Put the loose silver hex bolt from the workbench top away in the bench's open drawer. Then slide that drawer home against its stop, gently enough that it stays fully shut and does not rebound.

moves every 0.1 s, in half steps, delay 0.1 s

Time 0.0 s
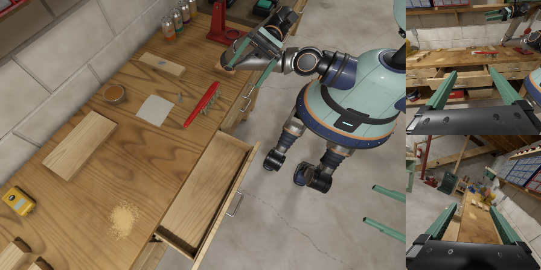C562 R521603349445510417421460547080e520655422 L598640275416516553553496585080e697670276

hold
R499500504502502498500
R499500513503504493500
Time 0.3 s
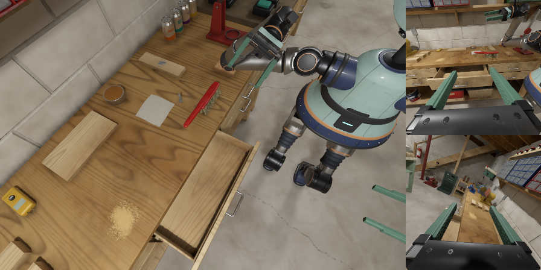C562 R521603349445510417421460547080e520655422 L598640275416516553553496585080e697670276

R497502525505508487500
R496504536508512480500
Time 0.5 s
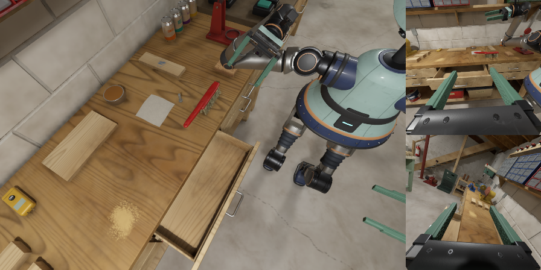C562 R521603351444513418421462548080e520653423 L598640275416516553553496585080e697670276

R495504544509514476500
R494504548510516471500
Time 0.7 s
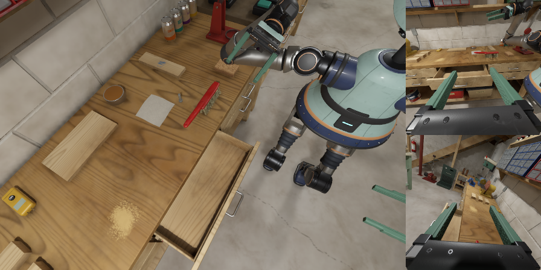C562 R520603355441520422421467551080e520649426 L598640275416516553553496585080e697670276

R495504550510518469500
R495504552510518469500
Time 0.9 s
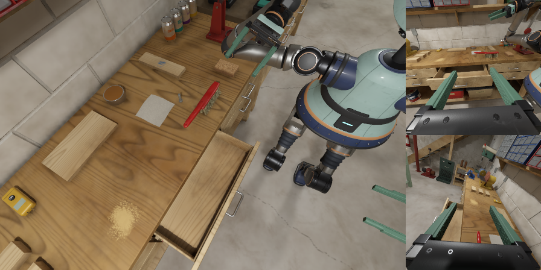C562 R519604361440530426420474555080e521644430 L598640275416516553553496585080e697670276

R496506548510516473500
R496506540509514477500
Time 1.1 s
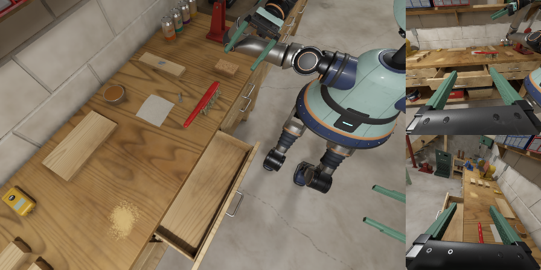C562 R519604366439539432422481559080e522639433 L598640275416516553553496585080e697670276

R496504536507514478500
R499502531508512482500e515470523
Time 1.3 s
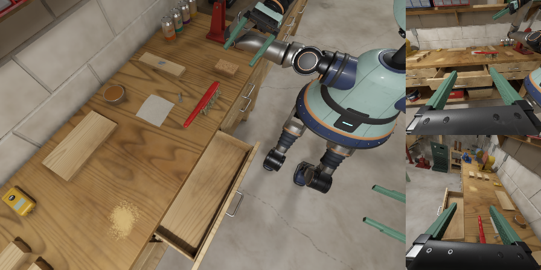C562 R518605370439547436423485562080e524635436 L598640275416516553553496585080e697670276

R498504527507510484500e516478525
R494508528505510485500e538482553
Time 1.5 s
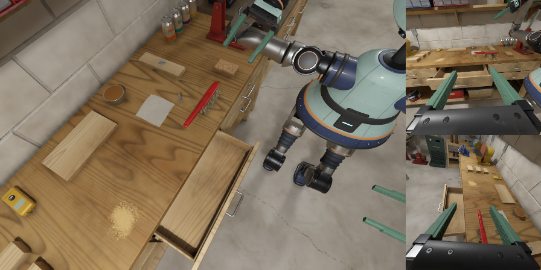C562 R518605373439553440425488565080e525632438 L598640275416516553553496585080e697670276

R492510530505508485500e543484554
R490514539506512480500e542488552
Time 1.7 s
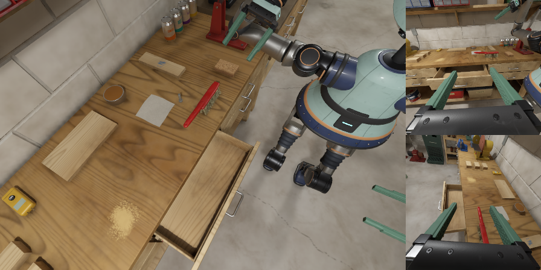C562 R518606376440557443426490567080e528630442 L598640275416516553553496585080e697670276

R488518548509516476500e545480545
R483526555510518471497e549484547
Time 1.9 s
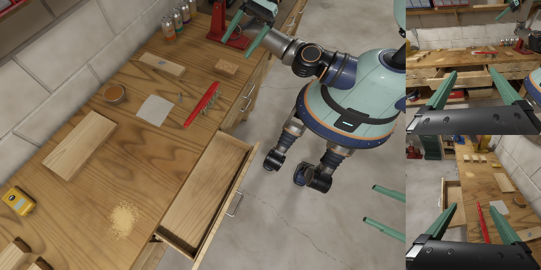C562 R517607381443563447429494570080e532629448 L598640275416516553553496585080e697670276

R477536562512518469500e553490548
R466550561510516473494e558502549
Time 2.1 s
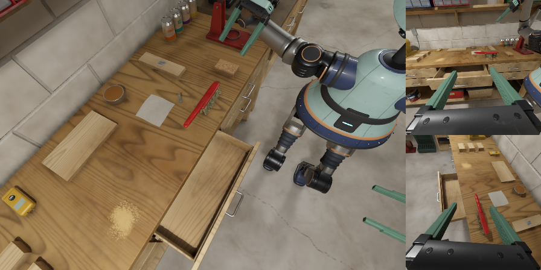C562 R514611387447571454434499575077e538627453 L598640275416516553553496585080e697670276

R453566557508514480500e568508550
R445576547505510487497e579510552
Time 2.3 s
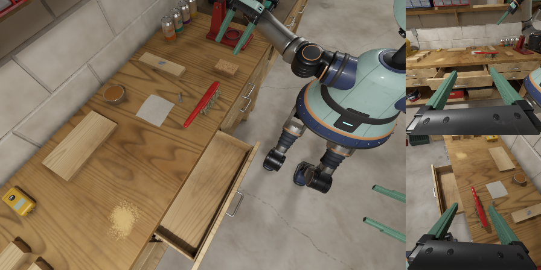C562 R510616393451578460438502578074e544627458 L598640275416516553553496585080e697670276

R440582534501506496500e569520542
R439586522498502502496e547536529
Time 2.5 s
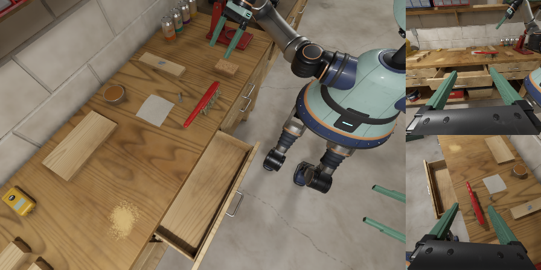C562 R502627398453580462441504581071e555630466 L598640275416516553553496585080e697670276

R438588516499498506500
R437584514500498508497
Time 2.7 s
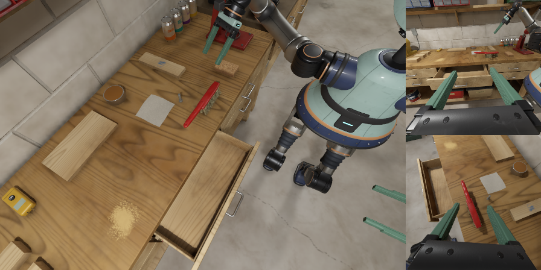C562 R497635400453579461441504581067e557632467 L598641275416516553553496585080e697670276

R437584512498498509500
R437584512498498509496
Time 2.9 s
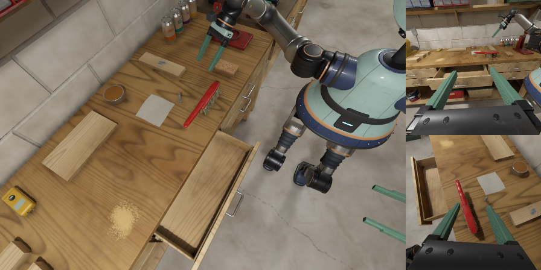C562 R491644401451578460440503580064e560637468 L598640275416516553553496585080e697670276

R437586512500498508500
R439584513499498506497
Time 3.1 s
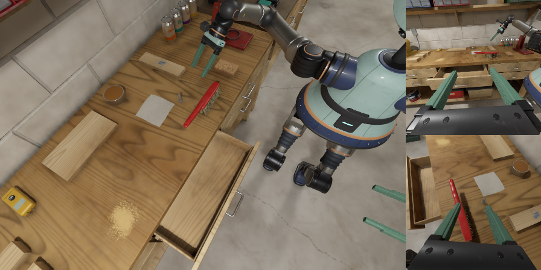C562 R484653403449576459439502580060e562640469 L598640275416516553553496585080e697670276

R441578511497498507500e495526497
R445572510497500507500e493526495
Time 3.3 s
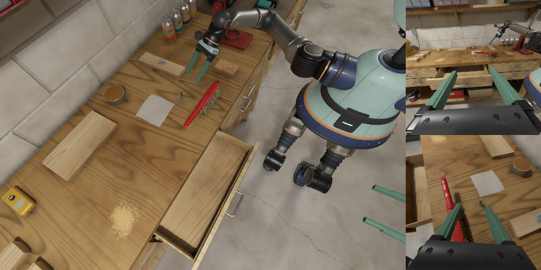C562 R477662404448575458439502579057e562642469 L598640275416516552553496585080e697670276

R455560508499500506500
R466544505501498506497
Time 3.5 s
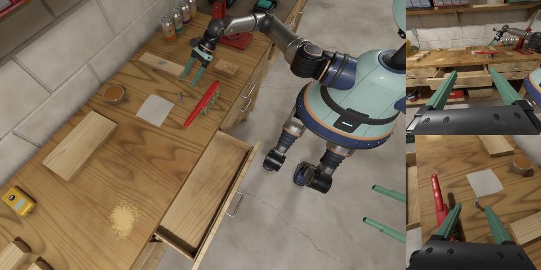C562 R472670405447573457439502579057e562646469 L598640275416516553553496585080e697670276

R479530505
R488516503500500502500
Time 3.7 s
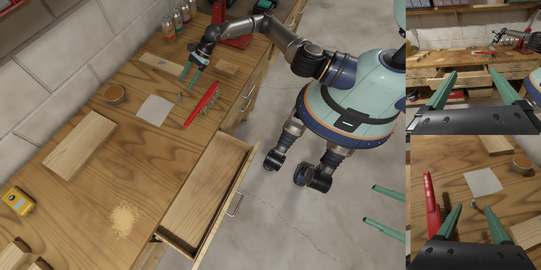C562 R469674406446572457438500578054e561646468 L598640275416516553553496585080e697670276

hold
R498500500
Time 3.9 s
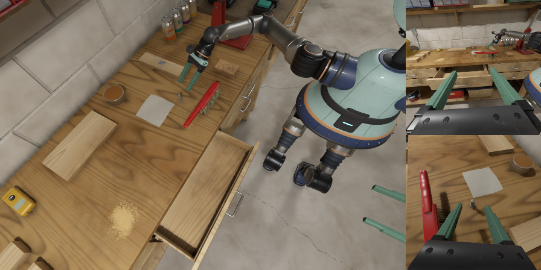C562 R468676406446572457438500578054e560647468 L598640275416516553553496585080e697670276

hold
hold
R495510495500500500496
